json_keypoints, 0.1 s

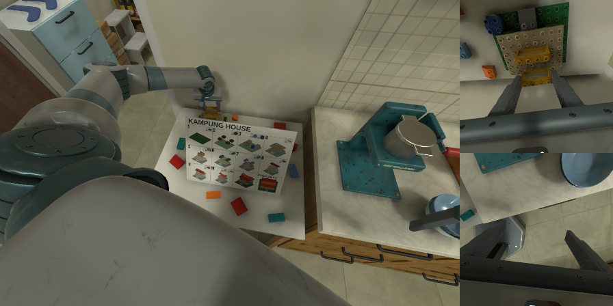R 443 -359 311, 0 0 -100, 0 -100 0, 128. L 658 526 75, 26 14 -96, -50 87 0, 63. Base. Head 34 58. Camera 113 39 800, 43 30 -85, 56 -83 0
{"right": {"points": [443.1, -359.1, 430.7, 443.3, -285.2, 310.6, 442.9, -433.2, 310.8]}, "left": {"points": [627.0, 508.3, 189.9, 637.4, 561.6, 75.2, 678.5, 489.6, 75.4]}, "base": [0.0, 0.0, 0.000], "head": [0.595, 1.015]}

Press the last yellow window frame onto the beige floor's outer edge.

{"right": {"points": [442.9, -359.3, 430.8, 443.1, -285.3, 310.8, 442.7, -433.3, 310.8]}, "left": {"points": [627.0, 508.0, 184.8, 639.9, 556.8, 70.0, 676.0, 493.7, 70.3]}, "base": [0.1, 0.1, 0.000]}
